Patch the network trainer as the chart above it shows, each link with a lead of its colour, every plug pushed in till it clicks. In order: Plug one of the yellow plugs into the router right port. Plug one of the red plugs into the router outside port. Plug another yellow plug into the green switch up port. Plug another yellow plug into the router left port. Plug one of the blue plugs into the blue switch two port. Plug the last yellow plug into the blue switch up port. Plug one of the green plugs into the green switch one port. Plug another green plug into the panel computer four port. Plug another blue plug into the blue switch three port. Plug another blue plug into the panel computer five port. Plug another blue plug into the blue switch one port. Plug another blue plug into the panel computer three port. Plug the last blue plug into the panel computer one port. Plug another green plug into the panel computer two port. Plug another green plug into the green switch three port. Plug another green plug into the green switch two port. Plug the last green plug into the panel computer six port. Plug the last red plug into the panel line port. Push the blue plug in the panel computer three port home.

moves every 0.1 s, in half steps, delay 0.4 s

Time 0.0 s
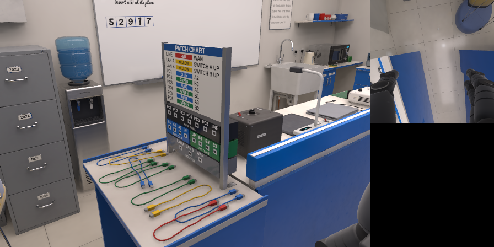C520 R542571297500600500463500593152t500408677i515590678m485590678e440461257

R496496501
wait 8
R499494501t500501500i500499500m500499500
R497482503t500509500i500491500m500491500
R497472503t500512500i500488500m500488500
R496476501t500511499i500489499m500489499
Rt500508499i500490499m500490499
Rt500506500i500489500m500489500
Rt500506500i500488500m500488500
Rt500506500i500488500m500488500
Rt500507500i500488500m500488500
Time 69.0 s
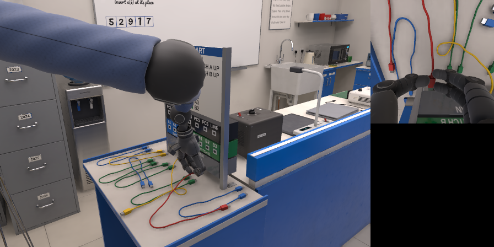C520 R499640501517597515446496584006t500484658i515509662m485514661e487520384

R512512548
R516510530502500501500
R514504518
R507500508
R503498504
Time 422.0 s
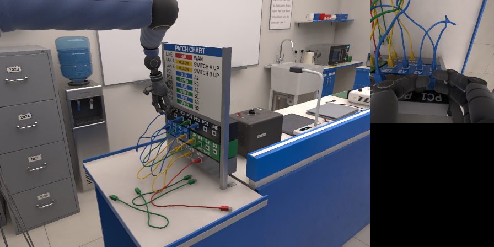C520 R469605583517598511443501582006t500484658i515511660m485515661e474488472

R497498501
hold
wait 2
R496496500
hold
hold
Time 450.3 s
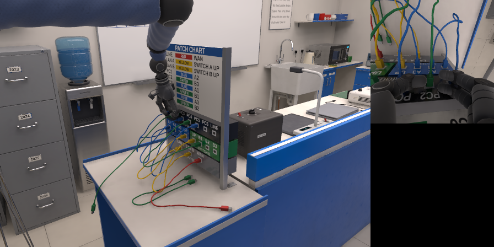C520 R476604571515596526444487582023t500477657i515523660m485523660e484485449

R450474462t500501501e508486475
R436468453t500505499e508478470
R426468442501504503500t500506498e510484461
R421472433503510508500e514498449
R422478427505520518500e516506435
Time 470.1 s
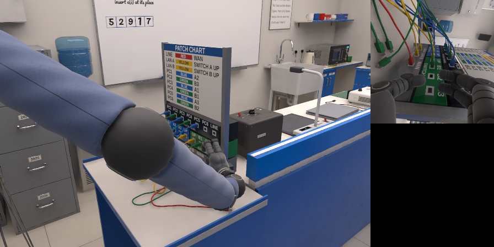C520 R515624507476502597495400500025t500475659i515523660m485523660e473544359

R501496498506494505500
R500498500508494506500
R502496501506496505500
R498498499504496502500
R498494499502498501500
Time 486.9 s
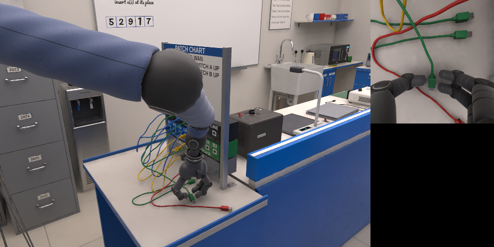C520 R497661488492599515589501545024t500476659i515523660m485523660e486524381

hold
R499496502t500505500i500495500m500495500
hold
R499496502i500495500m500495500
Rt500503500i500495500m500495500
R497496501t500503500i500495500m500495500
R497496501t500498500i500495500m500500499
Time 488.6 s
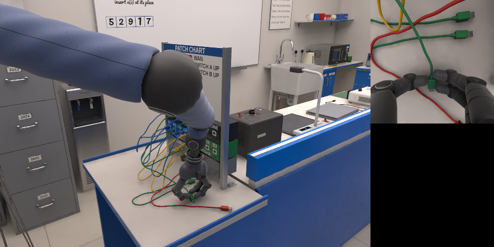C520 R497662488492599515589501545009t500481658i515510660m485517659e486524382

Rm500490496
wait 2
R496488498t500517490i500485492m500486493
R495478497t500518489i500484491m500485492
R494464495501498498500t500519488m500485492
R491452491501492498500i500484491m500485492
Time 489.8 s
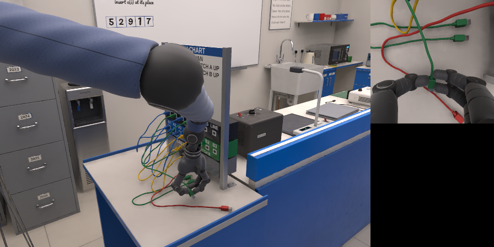C520 R496654486493599515587499549007t500483659i515510660m485515659e486521378

R487442498503440481500e502464483
R490442502501442480500e503462486
R489444504499442479500
R493446510499440479500
R498448517499440479500
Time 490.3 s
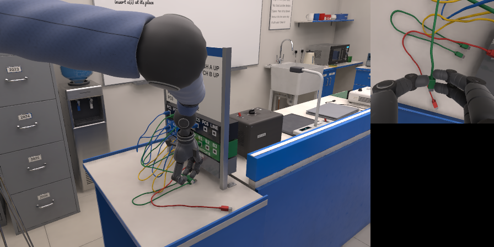C520 R493638485501598518553485584007t500483659i515510660m485515659e487510371

R508458529497442479500
R517470537495442478500e509476531
R532486544495444478500e510480538
R541498549495446478500
R544508546495458482500
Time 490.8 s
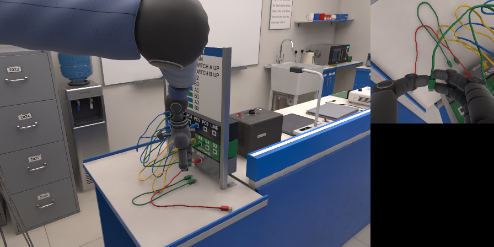C520 R493624487510597521497479598007t500483659i515510660m485515659e487500369

R545512540495472487500
R538512532499484493500
R527510522
R518504513501500498500
R509500509
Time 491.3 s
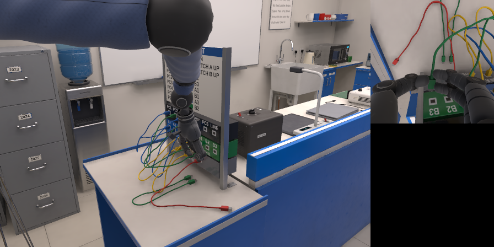C520 R504623499517596523451488586007t500483659i515510660m485515659e490497379

hold
R497498501
hold
hold
hold
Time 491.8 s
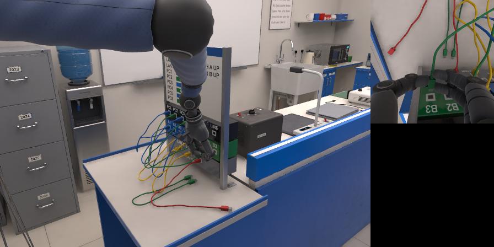C520 R510626504518596523447490584007t500483659i515510660m485515659e491498385

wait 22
R501494503
R506490505497500501500
R509488509496498500500e504488520
R509488509496498500500
R510492507
R507496504
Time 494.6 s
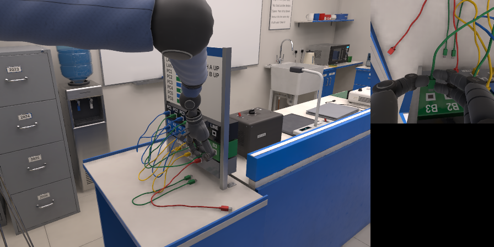C520 R510626504518596523447490584007t500483659i515510660m485515659e491499385

R505498504
R504500506
R504502506
R504502506
R502498505
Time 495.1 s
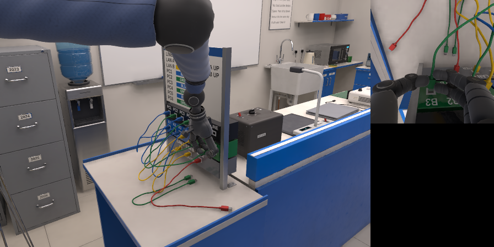C520 R514624506517596521446491584007t500483659i515510660m485515659e491496389

R503494504
hold
hold
R497496501
hold
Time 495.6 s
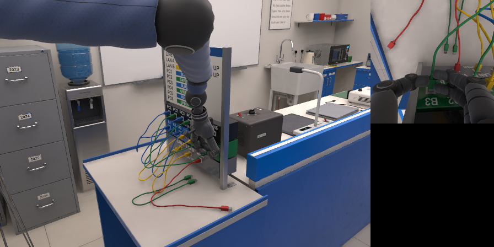C520 R515625507517596521446491584007t500483659i515510660m485515659e491497390

hold
R497498501
R499498502
R501498503
R501498503
R501498503
R503498504
hold
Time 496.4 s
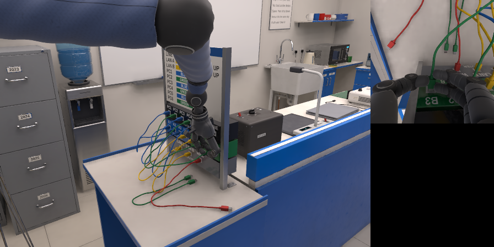C520 R516625507517596521446491584007t500483659i515510660m485514659e491497391

hold
R506496505
R510496507
R512496508
R514496509
R516496512500500500500
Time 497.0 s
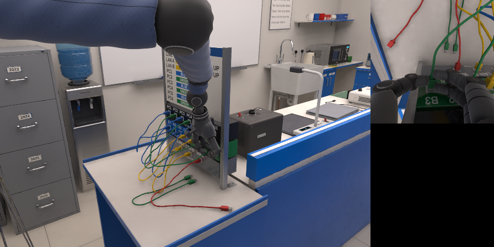C520 R516625508517596521446491584007t500483659i515510660m485514659e491497391

R520496514
hold
hold
R516496512
R518496513
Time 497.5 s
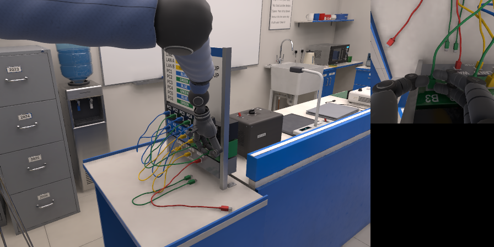C520 R518625509517596521446491584007t500483659i515510660m485514659e491498393

hold
hold
R509494509
R503494504
R497496501
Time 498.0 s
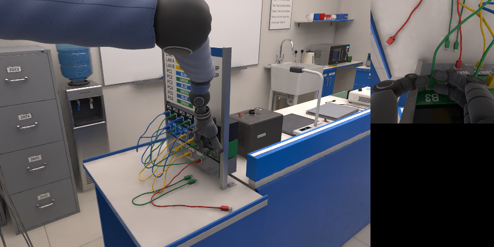C520 R518626509517596521445491583007t500483659i515510660m485514659e491498393

R494494499
R497494501e501494507
R502494505
hold
hold
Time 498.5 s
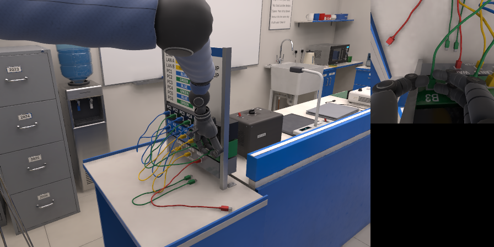C520 R518626509518596522446491583007t500482659i515510660m485514659e491498392

R496496498500500500500
hold
hold
hold
Rt500518488i500485491m500486493
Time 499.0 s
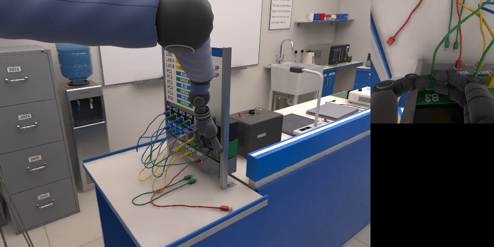C520 R518626509517596521446491584007t500483659i515510660m485514659e491497393

Rt500512493i500493495m500492496
Rt500502498i500504499m500501500
Rt500497500i500509500m500505501
R497498501t500496500i500509500m500505501
Rt500496500i500507500m500504501
Rt500498500i500503500m500503501
R497496501
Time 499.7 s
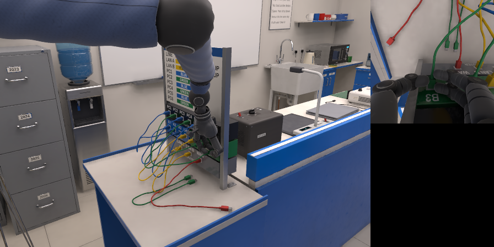C520 R518625509517596521446491584009t500482659i515513660m485516659e491497392

Rt500501500m500502500
Rt500501500i500499500
R496496500
R494494499
R487490496
R473484487m500499500
R455480478m500498500
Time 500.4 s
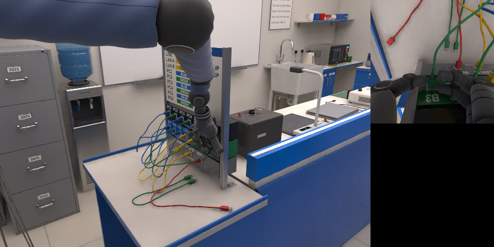C520 R518626509517596521446491584019t500479659i515520660m485521660e491497392

R436478471497500501500
R418480467495498502500e498488481
R405486467493496505500e499486488
R395494473490494506500
R390508475488494507500
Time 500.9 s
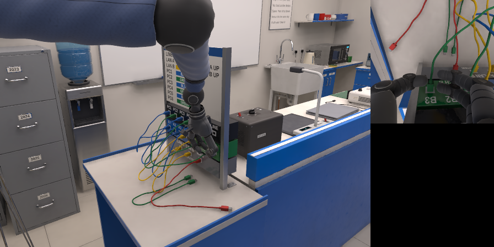C520 R511623505517596521446491584018t500479659i515519660m485520660e491496388

R391518482487494509500
R393528488486492511500e504518538
R395536491486492511500e503522548
R396544494487492509500e501528556
R401554498488492510500e499534562
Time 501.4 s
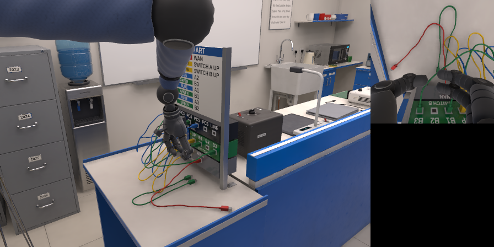C520 R485622497513598515443495582018t500479659i515519660m485519660e491494386

R408562502488492510500e497544561
R418566504489494508500
R434564503
R452560503496498503500
R470548501
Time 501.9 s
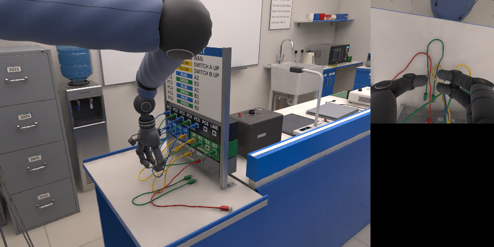C520 R458634495503600504437499578018t500479659i515519660m485519660e492500399

R484534501
R491520500
R495510502
hold
hold
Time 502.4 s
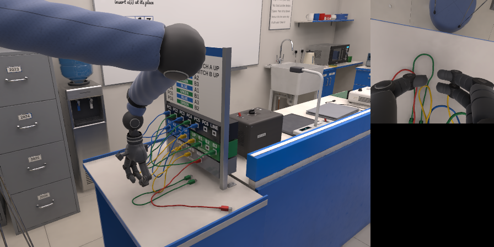C520 R445650495500600499435501576018t500479659i515519660m485519660e489513411

hold
hold
hold
R499498502
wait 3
R496508498e501500498
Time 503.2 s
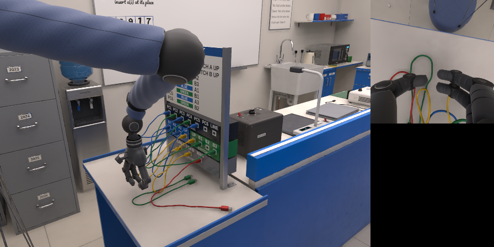C520 R444652496500600499435500576018t500479659i515519660m485519660e489516412

R496520498
R495534497
R495542497
R495540497503498499500
R498528499
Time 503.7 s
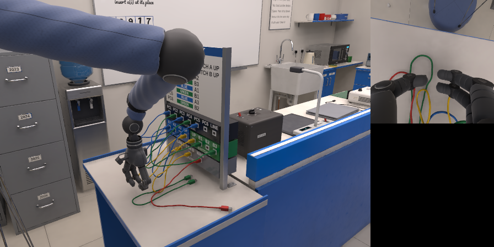C520 R444654495500600499435500576018t500479659i515519660m485519660e489516412

R496518498
R497510501
hold
hold
hold
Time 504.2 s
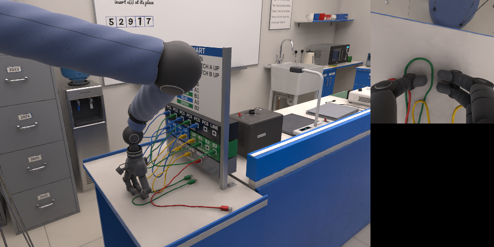C520 R444664495500600500435500576018t500479659i515519660m485519660e488522412

Rt500505500i500495500m500495500
hold
Rt500504500i500495500m500495500
Rt500503500i500495500m500495500
Rt500503500i500495500m500495500
Rt500504500i500495500m500495500
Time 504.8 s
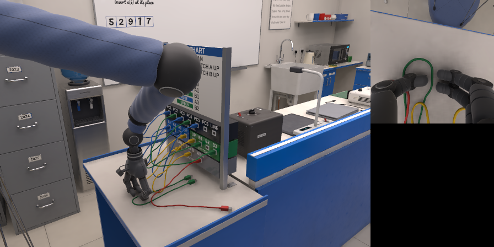C520 R444665495500600500435500576013t500482659i515517660m485517660e487523412

Rt500504500i500495500m500495500
Rt500504500m500496500
R498500499t500504500i500495500m500495500
Rt500505500i500495500m500495500
R497502501t500502499i500498499m500498499
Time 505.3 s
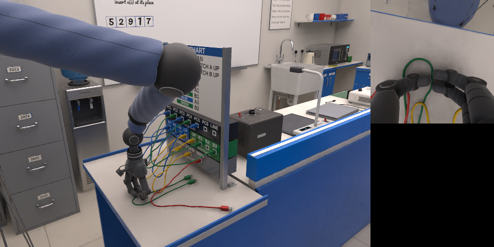C520 R444665495500600501435500576000t500487659i515510660m485510660e487523412

Rt500507495i500494496m500494496
R498502499t500512492i500490494m500490494
Rt500513492i500489494m500489494
hold
hold
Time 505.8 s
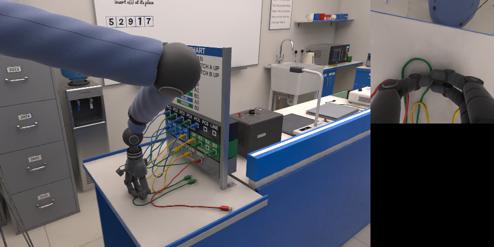C520 R444665495500600501435500576000t500489659i515507661m485507661e487523412

hold
hold
R496486500
R494472499
R492454498
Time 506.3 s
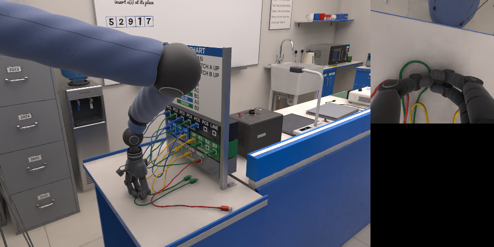C520 R444665495500600501435500576000t500491659i515506660m485506660e487523412

R488436497
R487418496500492500500e511450492
R485406495497484501500e513438495
R482402496497476501500e511440496
R481404497498472499500e510442494
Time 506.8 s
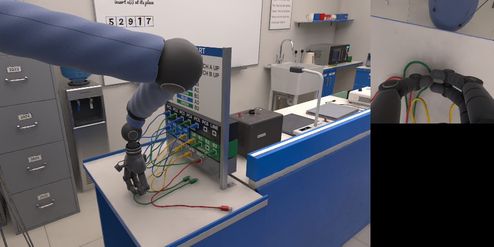C520 R443658495500600501435500576000t500491659i515506660m485506660e488521411

R479406497498468499500e509440495
R478408496497464501500e507438499
R475410497497462501500e505438503
R474410498498462499500e505436503
R471410499498462499500
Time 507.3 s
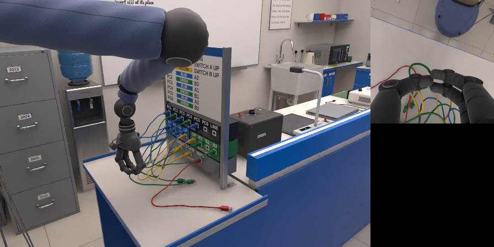C520 R439633493501600501422500562000t500491659i515506660m485505660e491506409

R469410500497462501500
R465412503497464501500
R461414508497464501500
R456416512497466501500e498440523
R451418518499470502500e490438533
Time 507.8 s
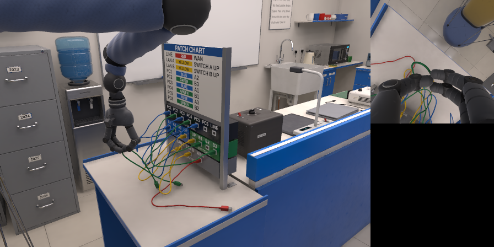C520 R433610492501600501405500531000t500491659i515506660m485505660e492489411

R444426528500478500500
R438436536498484499500
R446454543497490501500e480436568
R457474543499496502500e471418564
R470488534e475434546
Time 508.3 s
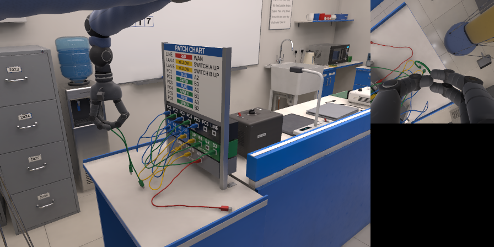C520 R422588495500600500400500501000t500491659i515506660m485505660e491472418

R480494523e486464524
R490496511e495486506
hold
hold
hold
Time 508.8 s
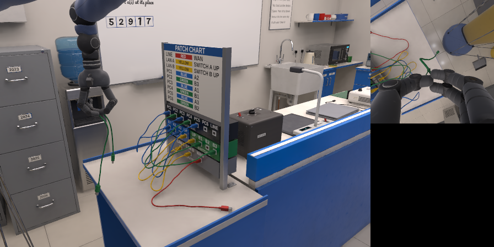C520 R411579505500600499400500495000t500491659i515506660m485505661e484455437

R495498502
hold
R495498502
R493498501
hold
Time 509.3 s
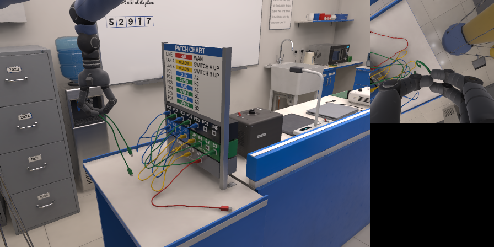C520 R411579506500600500400500495000t500491659i515506660m485505660e483452438

hold
R497498501
hold
hold
hold
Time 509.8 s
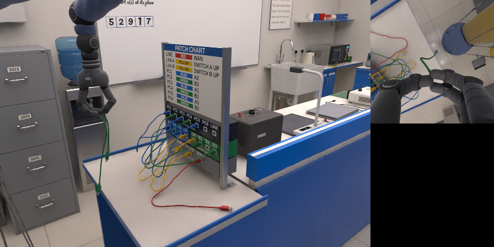C520 R410579506500600500400500495000t500491659i515506660m485505661e483453439

hold
hold
hold
hold
hold
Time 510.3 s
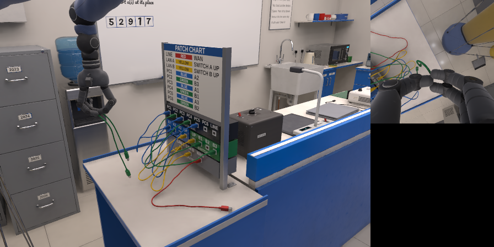C520 R410580506500600500400500495000t500491659i515506660m485505660e483453439

hold
hold
hold
hold
hold
